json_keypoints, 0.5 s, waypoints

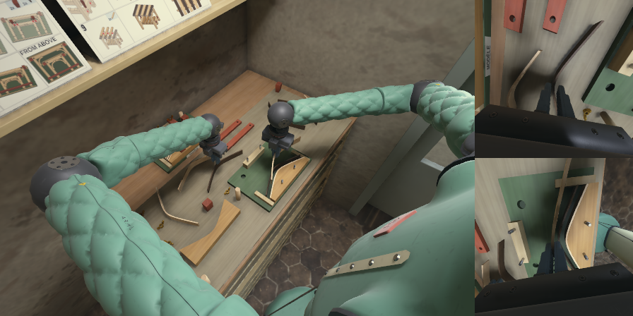R 583 -261 129, 0 0 -100, -96 -28 0, 4. L 763 -85 71, 0 1 -100, -97 -24 0, 13. Base. Camera 199 224 914, 48 -36 -80, -66 -75 -5
{"right": {"points": [583.4, -261.2, 248.9, 594.9, -257.3, 128.9, 571.7, -264.0, 128.9]}, "left": {"points": [763.9, -85.8, 190.6, 747.5, -88.9, 70.6, 779.3, -81.0, 70.6]}, "base": [0.0, 0.0, 0.000]}

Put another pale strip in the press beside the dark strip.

{"right": {"points": [587.5, -245.5, 212.7, 595.9, -237.6, 92.9, 576.2, -240.7, 93.0]}, "left": {"points": [763.5, -85.7, 188.6, 747.5, -88.8, 68.6, 779.3, -81.1, 68.6]}, "base": [0.0, 0.1, 0.001]}
